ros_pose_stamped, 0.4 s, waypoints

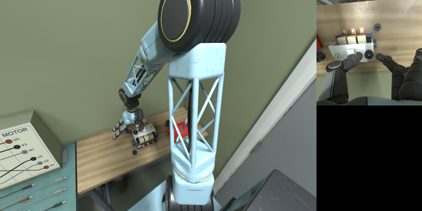R 519 -45 979, 1 2 -100, 31 95 2, 38, tips 0 -31 176, 30 125 157, 0 30 178, -30 122 159. Camera 8 154 1648, 61 -44 -66, -59 -81 0
pose: {position: {x: 0.5195, y: -0.0450, z: 0.9795}, orientation: {x: 0.158, y: 0.987, z: 0.009, w: 0.006}}
gripper: {position: 0.0380}
thumb: {thumb_x: 0.0000, thumb_y: -0.0313, thumb_z: 0.1758}
index: {index_x: 0.0303, index_y: 0.1246, index_z: 0.1570}
middle: {middle_x: 0.0000, middle_y: 0.0300, middle_z: 0.1782}
ring: {ring_x: -0.0303, ring_y: 0.1223, ring_z: 0.1592}

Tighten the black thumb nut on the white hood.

pose: {position: {x: 0.5195, y: -0.0452, z: 0.9774}, orientation: {x: -0.227, y: 0.974, z: 0.010, w: 0.001}}
thumb: {thumb_x: 0.0000, thumb_y: -0.0312, thumb_z: 0.1759}
index: {index_x: 0.0303, index_y: 0.1252, index_z: 0.1571}
middle: {middle_x: 0.0000, middle_y: 0.0297, middle_z: 0.1777}
ring: {ring_x: -0.0303, ring_y: 0.1258, ring_z: 0.1557}
